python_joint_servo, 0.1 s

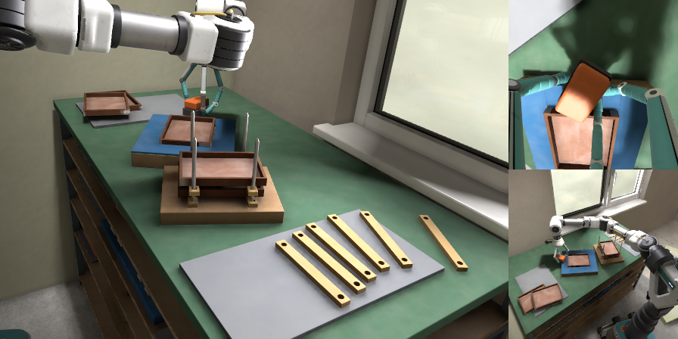R joints 64 73 -54 72 -98 96 -58, 519 -547 860, -4 5 -100, -59 -81 -2, 36, tips 0 -43 198, 6 14 195, -8 14 195. Torso joints 299. Base. Camera -730 -481 1290, 88 -17 -44, -15 -98 8
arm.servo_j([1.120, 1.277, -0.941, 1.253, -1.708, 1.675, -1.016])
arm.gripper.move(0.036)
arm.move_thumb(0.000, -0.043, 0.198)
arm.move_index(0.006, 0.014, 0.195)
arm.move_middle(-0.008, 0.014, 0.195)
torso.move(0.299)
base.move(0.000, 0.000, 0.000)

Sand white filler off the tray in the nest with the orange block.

arm.servo_j([1.157, 1.255, -0.937, 1.060, -1.732, 1.715, -1.108])
arm.gripper.move(0.022)
arm.move_thumb(0.000, -0.004, 0.188)
arm.move_index(0.007, -0.011, 0.191)
arm.move_middle(-0.009, -0.011, 0.191)
